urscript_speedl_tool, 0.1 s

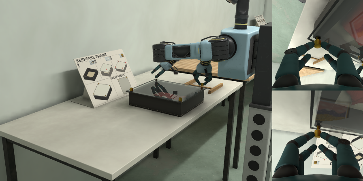R 123 516 2032, -63 68 37, -42 10 -90, 12, tips 20 -14 132, 19 14 131, -19 10 131, -19 -10 131. L 384 520 1866, 0 91 42, -100 1 0, 13, tips 19 14 131, 19 -15 130, -19 -26 131, -19 26 131. Base. Camera 1446, 0 30 96, 100 0 0

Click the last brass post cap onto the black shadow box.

speedl(in_tool([0.008, -0.001, 0.007, 0.00, 0.00, 0.00]), a=5) # right
rq_move(255) # right
set_thumb([0.000, 0.000, 0.000]) # right
set_index([0.000, 0.000, 0.000]) # right
set_middle([0.000, 0.000, 0.000]) # right
set_ring([0.000, 0.000, 0.000]) # right
speedl(in_tool([0.000, 0.000, 0.000, 0.00, 0.00, 0.00]), a=5) # left
rq_move(255) # left
set_thumb([0.000, 0.000, 0.000]) # left
set_index([0.000, 0.000, 0.000]) # left
set_middle([0.000, 0.000, 0.000]) # left
set_ring([0.000, 0.000, 0.000]) # left
set_base([0.000, 0.000, 0.00])
